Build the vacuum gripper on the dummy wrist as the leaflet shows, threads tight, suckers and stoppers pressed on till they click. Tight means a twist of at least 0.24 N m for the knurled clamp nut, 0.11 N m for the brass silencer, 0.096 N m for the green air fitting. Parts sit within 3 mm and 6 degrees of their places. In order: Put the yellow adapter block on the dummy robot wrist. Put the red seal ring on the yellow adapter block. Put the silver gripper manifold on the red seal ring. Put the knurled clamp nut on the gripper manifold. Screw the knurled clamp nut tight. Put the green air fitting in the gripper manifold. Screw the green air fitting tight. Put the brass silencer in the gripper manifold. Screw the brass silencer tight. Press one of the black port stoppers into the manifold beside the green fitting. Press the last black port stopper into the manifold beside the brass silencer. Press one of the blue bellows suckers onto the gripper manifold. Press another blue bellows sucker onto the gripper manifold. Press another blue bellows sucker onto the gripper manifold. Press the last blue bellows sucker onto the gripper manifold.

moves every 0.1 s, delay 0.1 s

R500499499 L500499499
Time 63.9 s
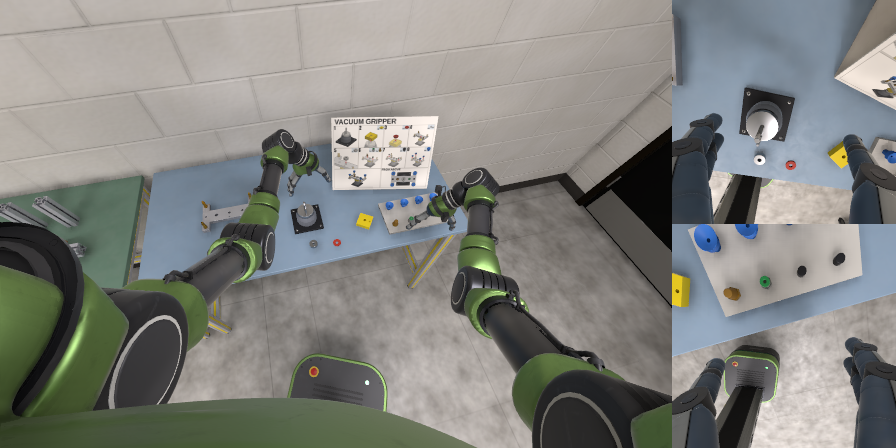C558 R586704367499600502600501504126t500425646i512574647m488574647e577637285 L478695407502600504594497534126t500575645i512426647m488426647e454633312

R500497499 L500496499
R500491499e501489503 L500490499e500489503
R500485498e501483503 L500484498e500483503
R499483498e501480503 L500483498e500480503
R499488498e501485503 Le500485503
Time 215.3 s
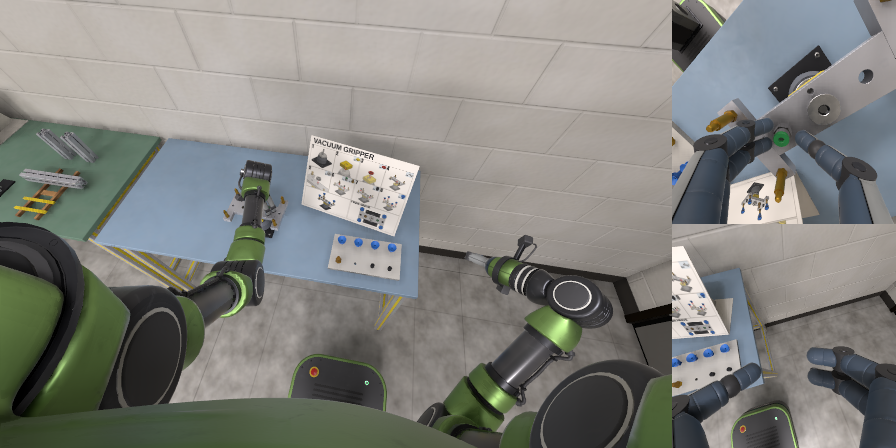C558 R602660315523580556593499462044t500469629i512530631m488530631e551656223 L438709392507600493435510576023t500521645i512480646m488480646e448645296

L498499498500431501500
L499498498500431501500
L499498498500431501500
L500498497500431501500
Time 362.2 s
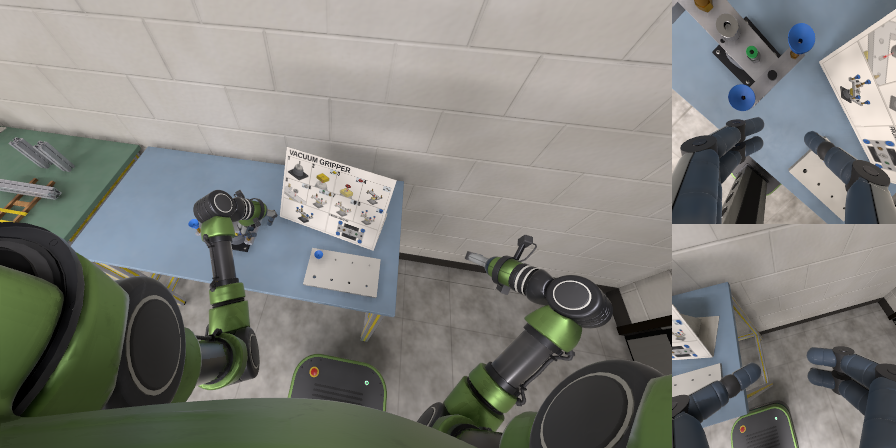C558 R602660315523580556593499462044t500469629i512530631m488530631e551656223 L443693360496598519587494549043t500531645i512470646m488470646e448656260

L565530492504514500500
L564533492498514500500
L563535492493514501500
L562536492488514502500
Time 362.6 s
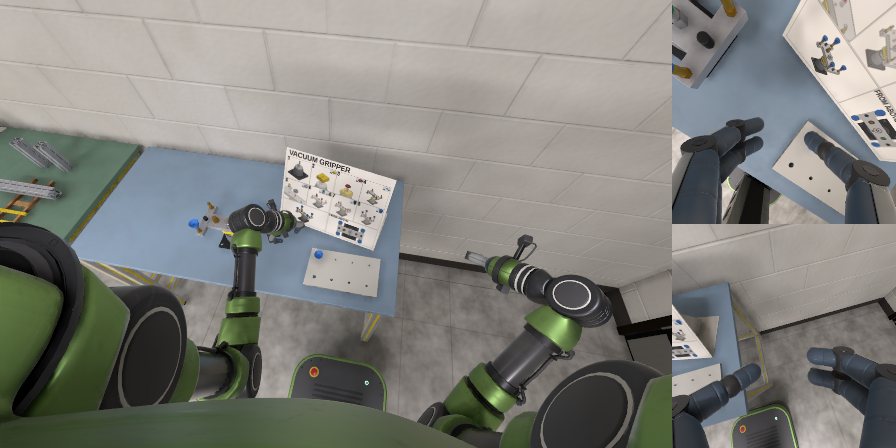C558 R602660315523580556593499462044t500469629i512530631m488530631e551656224 L464702358499597523594493534043t500531645i512470646m488470646e450657253

L559537492485513503500
L551535493484512504500
L540533494484510504500
L526528496488507503500
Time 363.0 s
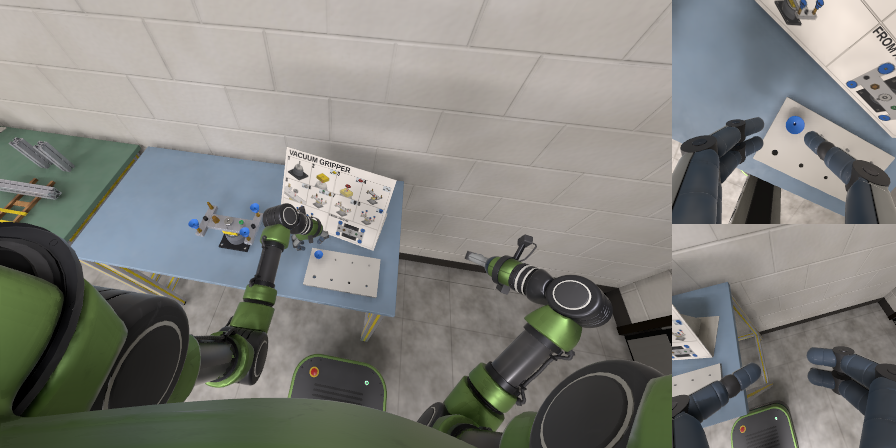C558 R602660315523580556593499462044t500469629i512530631m488530631e551656223 L482714356497600508598501521043t500531645i512470646m488470646e451656261

L514523497
L506514498
L502507498499501500500
hold
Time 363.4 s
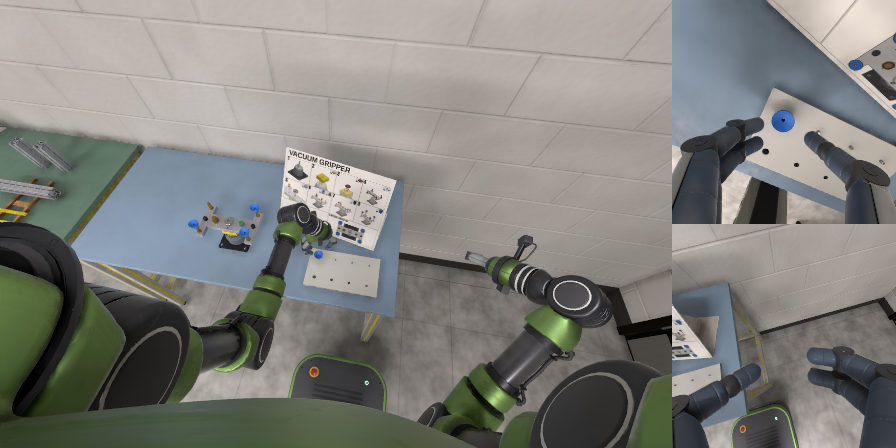C558 R602660315523580556593499462044t500469629i512530631m488530631e551656223 L487721354495600499599505516043t500531645i512470646m488470646e454655268

hold
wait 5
L499500499
hold
hold
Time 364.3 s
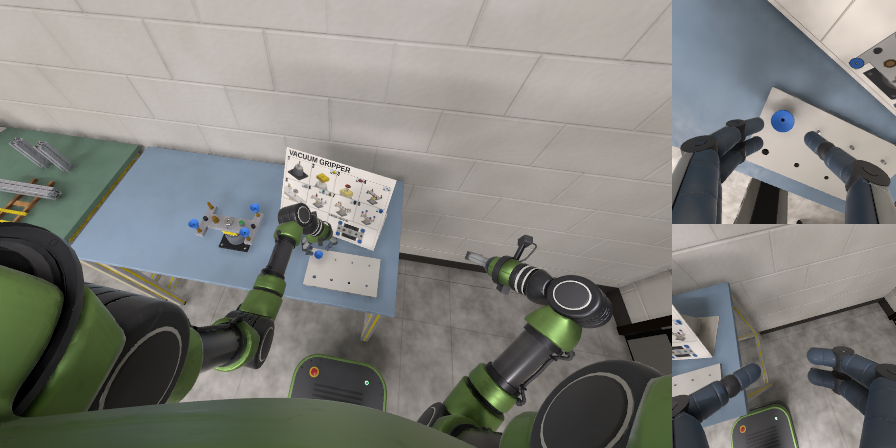C558 R602660315523580556593499462044t500469629i512530631m488530631e551656223 L487722355495600499599505516043t500531645i512470646m488470646e454655268

L499507500
L498514500500499500500
L498519499
L499520499
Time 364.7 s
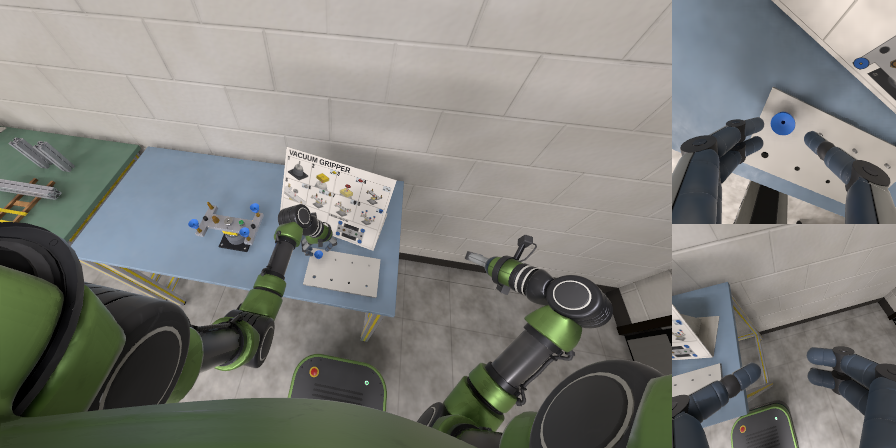C558 R602660315523580556593499462044t500469629i512530631m488530631e551656223 L487724355495600499599505516043t500531645i512470646m488470646e454655269

L499519499
L499518499
L500512499
hold
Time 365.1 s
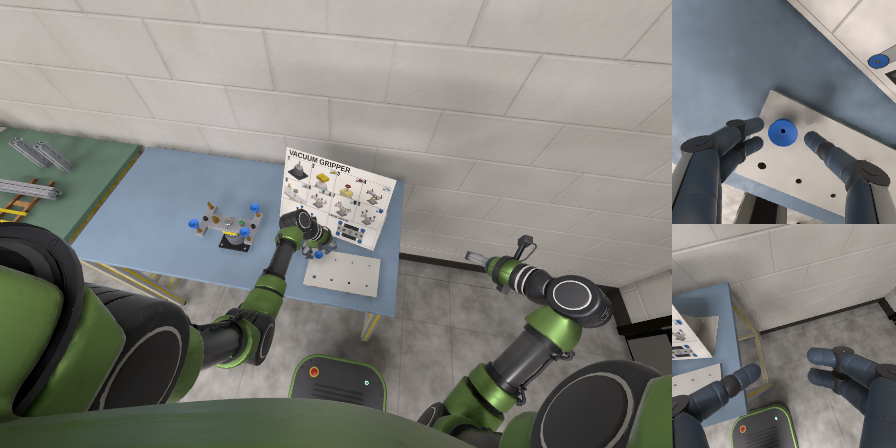C558 R602660315523580556593499462044t500469629i512530631m488530631e551656223 L487731355495600499598505516043t500531645i512470646m488470646e454655270

L500502499
Lt500497500i500504500m500503500
Lt500496500m500504500
Li500504500
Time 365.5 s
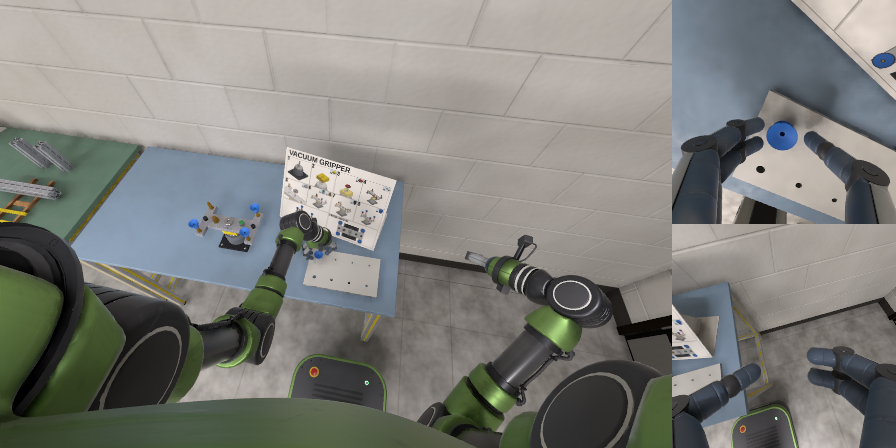C558 R602660315523580556593499462044t500469629i512530631m488530631e551656223 L487732355495600499598505517043t500531645i512471646m488471646e454655270

Lt500496500i500504500m500504500
Lt500496501i500504501m500504501
Li500504501m500504501
Lt500496500i500504500m500504500
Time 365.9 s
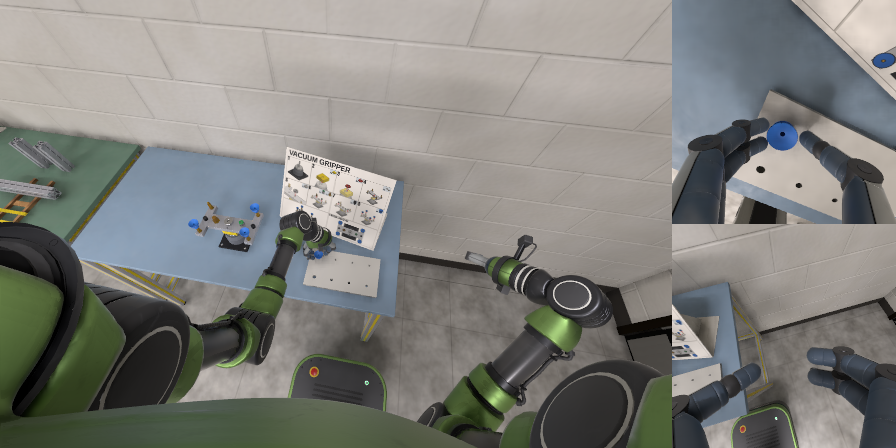C558 R602660315523580556593499462044t500469629i512530631m488530631e551656223 L487732355495600499598505517032t500525645i512476647m488476647e454655270

Lt500495500i500506500m500505500
Lt500497500i500506500m500506500
Lt500495499i500504499m500504499
Lt500484493i500512495m500512495
Lt500473487i500519491m500519492
